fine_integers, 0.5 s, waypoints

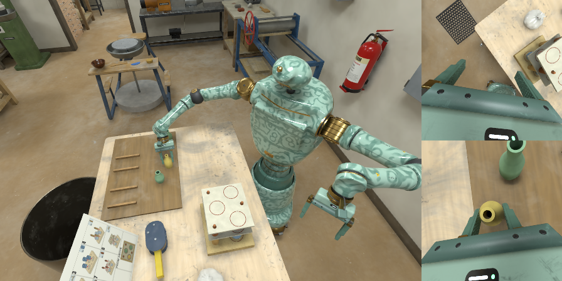R 552 -436 802, 27 44 -86, 85 -52 0, 47. L 477 382 1082, 35 2 -94, 9 -100 1, 110. Base. Camera 950 353 1828, -49 -50 -72, -70 71 -3
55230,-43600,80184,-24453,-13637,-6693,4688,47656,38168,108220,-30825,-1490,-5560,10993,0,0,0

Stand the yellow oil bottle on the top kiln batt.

56535,-28719,90884,-24380,-13677,-6647,4108,47654,38170,108224,-30826,-1490,-5561,10993,18,3,-2
